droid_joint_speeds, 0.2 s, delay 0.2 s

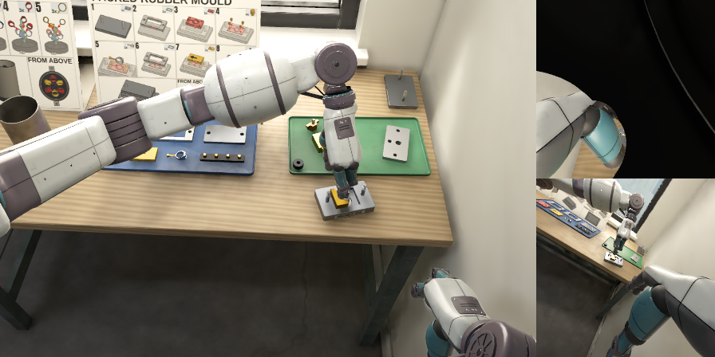R joints 92 12 -65 82 78 -71 -21, 738 198 176, 0 0 -100, 14 99 0, 119, tips 21 -14 152, 30 130 154, 6 130 155. L joints 49 55 -5 77 89 -96 -80, 655 578 81, 6 3 -100, -22 97 1, 36, tips 22 -19 153, 22 -97 155, 9 -54 92. Torso joints 471. Base. Camera 475 -55 916, 3 61 -79, 100 -4 1

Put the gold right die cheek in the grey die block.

[0.00, 0.01, 0.00, 0.01, 0.00, 0.00, 0.00, 0.00, 0.000, 0.000, 0.000, 0.000, 0.000, 0.000, 0.000, 0.000, 0.000, 0.33, 0.06, -0.11, -0.73, -0.07, -0.21, -0.42, 0.69, 0.000, 0.000, 0.000, 0.000, 0.000, 0.000, 0.000, 0.000, 0.000, 0.000, 0.000, 0.000, 0.00]
